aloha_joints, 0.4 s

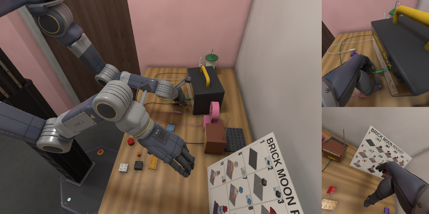R joints -30 45 16 81 -20 -87 8, 600 -56 236, 0 0 -100, 100 0 0, 96, tips 15 -12 123, 21 106 124, 4 106 125, -13 107 122, -28 104 102. L joints 24 26 -32 67 -28 -85 135, 544 371 39, 49 14 -86, 43 -90 10, 10, tips 17 -29 107, 17 -65 108, 6 -43 75, -10 -40 65, -21 -39 59. Torso joints 629. Base. Camera 689 -281 693, -28 64 -72, 94 34 -7
[0.414, 0.446, -0.552, 1.161, -0.491, -1.482, 2.353, 0.11, 0.017, -0.029, 0.107, 0.017, -0.065, 0.108, 0.006, -0.043, 0.075, -0.010, -0.040, 0.065, -0.021, -0.039, 0.059, -0.515, 0.777, 0.284, 1.418, -0.346, -1.522, 0.144, 1.00, 0.015, -0.012, 0.123, 0.021, 0.106, 0.124, 0.004, 0.106, 0.125, -0.013, 0.107, 0.122, -0.028, 0.104, 0.102, 0.629, 0.000, 0.000, 0.000]

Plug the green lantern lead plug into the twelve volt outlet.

[0.450, 0.435, -0.593, 1.221, -0.479, -1.523, 2.338, 0.10, 0.017, -0.030, 0.107, 0.017, -0.064, 0.108, 0.006, -0.044, 0.076, -0.010, -0.040, 0.066, -0.021, -0.039, 0.059, -0.515, 0.776, 0.284, 1.419, -0.346, -1.522, 0.145, 1.00, 0.015, -0.012, 0.123, 0.021, 0.106, 0.124, 0.004, 0.106, 0.125, -0.013, 0.107, 0.122, -0.028, 0.104, 0.102, 0.629, 0.000, 0.000, 0.000]
